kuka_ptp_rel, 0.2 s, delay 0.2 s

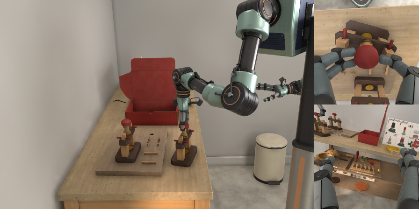R joints -32 36 70 -27 71 117, 296 -333 138, 66 75 -7, 74 -63 24, 126, tips 0 -75 146, 12 74 147, -12 74 147. L joints -19 33 121 31 -97 -37, 321 337 152, 0 0 -100, -59 81 0, 38, tips 0 29 129, 12 -27 131, -12 -25 131. Torso joints 945. Base. Camera -486 1290 727, 67 -66 -35, -71 -70 -5

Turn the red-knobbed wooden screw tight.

L: PTP_REL {A1 0.05, A2 0.01, A3 -0.23, A4 0.10, A5 0.16, A6 -23.94}
L: GRIP(20.9)
L: SET_thumb({thumb_x 0.0, thumb_y -1.3, thumb_z -0.7})
L: SET_index({index_x 0.0, index_y 1.0, index_z -0.5})
L: SET_middle({middle_x 0.0, middle_y 1.1, middle_z -0.4})
